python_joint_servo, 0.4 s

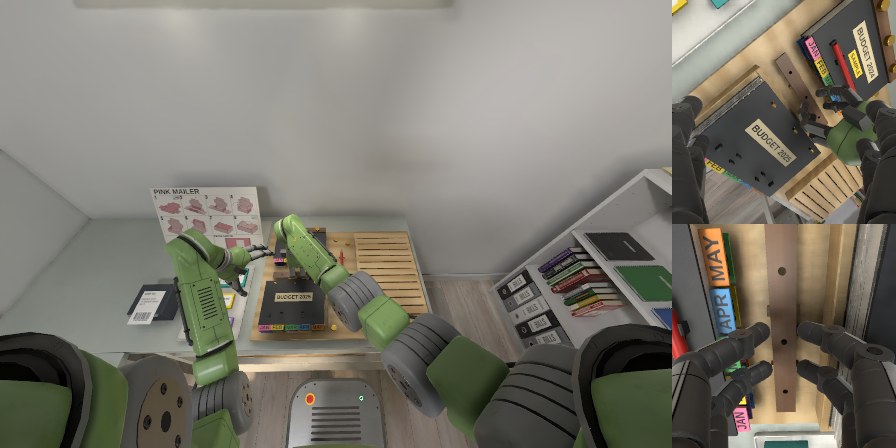R joints -37 37 14 34 148 102 4, 526 132 75, 0 0 -100, -100 0 0, 21, tips 19 -18 147, 18 19 147, -18 18 146, -18 -18 146. L joints 20 -30 59 92 147 136 -100, 450 254 220, 30 -21 -93, 75 -54 37, 126, tips 18 74 147, 18 -74 147, -18 -74 147, -18 74 147. Torso joints 820. Base. Camera 109 1 861, 63 -1 -77, -1 -100 0
right.servo_j([-0.637, 0.640, 0.238, 0.600, 2.583, 1.787, 0.077])
right.gripper.move(0.021)
right.move_thumb(0.019, -0.018, 0.147)
right.move_index(0.018, 0.019, 0.147)
right.move_middle(-0.018, 0.018, 0.146)
right.move_ring(-0.018, -0.018, 0.146)
left.servo_j([0.357, -0.516, 1.023, 1.599, 2.573, 2.378, -1.742])
left.gripper.move(0.126)
left.move_thumb(0.018, 0.074, 0.147)
left.move_index(0.018, -0.074, 0.147)
left.move_middle(-0.018, -0.074, 0.147)
left.move_ring(-0.018, 0.074, 0.147)
torso.move(0.820)
base.move(0.000, 0.000, 0.000)

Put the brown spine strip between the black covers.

right.servo_j([-0.634, 0.700, 0.140, 0.550, 2.644, 1.653, 0.141])
right.move_index(0.018, 0.018, 0.147)
right.move_ring(-0.018, -0.018, 0.147)
